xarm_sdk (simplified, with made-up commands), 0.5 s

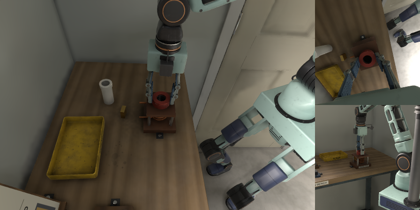R 506 -153 117, 1 -1 -100, -91 41 -1, 56. Camera 702 217 561, -29 -58 -76, -92 38 6
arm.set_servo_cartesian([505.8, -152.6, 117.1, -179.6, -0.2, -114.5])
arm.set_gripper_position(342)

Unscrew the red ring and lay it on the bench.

arm.set_servo_cartesian([504.9, -153.4, 118.3, -180.3, -0.5, -51.1])
arm.set_gripper_position(285)
